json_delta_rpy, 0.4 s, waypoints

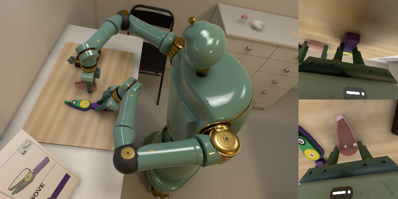R 535 -206 26, 0 0 -100, -26 -97 0, 57. L 506 -83 28, 65 -16 -74, 25 97 0, 27. Base. Camera 499 437 791, -24 -56 -79, -97 20 16

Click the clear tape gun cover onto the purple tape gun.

{"right": {"position": {"x": 0.7, "y": 1.2, "z": 16.8}, "rotation": {"roll": 0.2, "pitch": -0.2, "yaw": -0.4}, "grip": 0.43}, "left": {"position": {"x": 0.0, "y": 0.2, "z": -0.1}, "rotation": {"roll": 0.0, "pitch": 0.6, "yaw": -0.6}, "grip": 0.00}, "base": {"forward": 0.2, "left": 0.1, "turn_left": 0.0}}
